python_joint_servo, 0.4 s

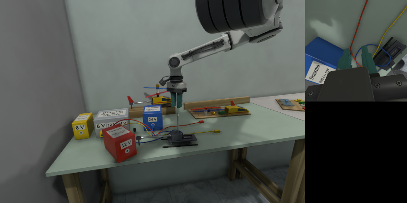R joints 87 91 -111 122 79 -72 125, 693 -265 132, 0 0 -100, -100 -3 0, 25. Torso joints 471. Base. Camera 210 299 369, 74 -61 -28, -65 -76 -6
arm.servo_j([1.526, 1.583, -1.930, 2.137, 1.381, -1.259, 2.177])
arm.gripper.move(0.025)
torso.move(0.471)
base.move(0.000, 0.000, 0.000)

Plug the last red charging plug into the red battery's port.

arm.servo_j([1.660, 1.539, -1.991, 1.995, 1.359, -1.202, 2.210])
torso.move(0.469)
base.move(0.000, 0.000, -0.001)
